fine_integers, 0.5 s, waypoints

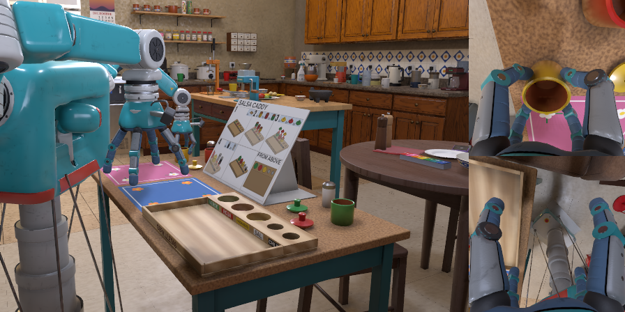R 353 -249 986, 1 1 -100, -100 0 -1, 126, tips 0 -73 123, 72 0 123, 0 72 123, -72 0 123. L 230 671 825, -1 0 -100, 98 -21 -1, 52, tips 0 32 123, 32 0 123, 0 -34 123, -33 0 123. Base. Camera 582 -1018 1183, -8 97 -21, 100 9 1
35310,-24891,98586,-22094,22085,17,12610,0,-7257,12321,7244,0,12325,0,7242,12326,-7241,0,12327,23001,67052,82532,-24360,-19769,144,5250,0,3195,12324,3201,0,12252,0,-3395,12275,-3290,0,12274,0,0,0

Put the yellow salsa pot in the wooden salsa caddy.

35317,-24899,98581,-22094,22087,19,12610,0,-7253,12323,7235,0,12329,0,7235,12329,-7235,0,12329,23436,63829,87183,-24361,-19771,132,3799,0,1908,11932,1619,0,11722,0,-1614,11725,-1591,0,11732,-1,0,0
